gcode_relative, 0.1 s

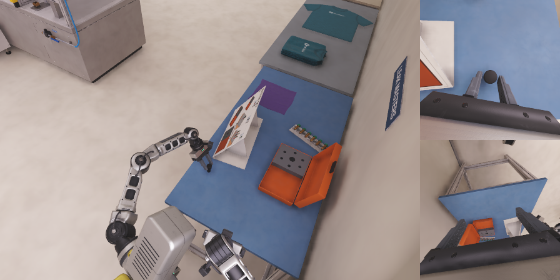R 293 -100 309, 40 16 -90, -37 93 0, 110. L 582 280 51, 9 -57 -81, -99 -16 0, 35. Base. Camera 23 -239 1218, 46 43 -78, 73 -68 6

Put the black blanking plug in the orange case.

T2 G91 G1 X0.1 Y0.0 Z-0.3 A0.0 B0.0 C0.0 S0.0
